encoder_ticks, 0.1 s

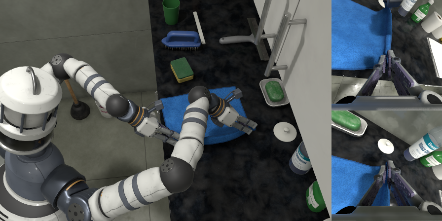R joints 153 39 45 83 74 79 60, 575 -424 974, 43 -61 -66, -48 -78 41, 3. L joints 127 -6 96 91 72 56 79, 387 -261 975, 37 -67 -65, -58 -71 40, 4. Torso joints 387. Camera -22 -597 1972, 40 36 -84, 64 -77 -3
3786,2494,2556,2997,2889,2942,2735,3,3492,1979,3145,3081,2871,2687,2942,4,387

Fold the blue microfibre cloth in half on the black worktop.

3786,2460,2581,2963,2902,2917,2672,1,3496,2037,3172,3082,2927,2689,2869,6,387
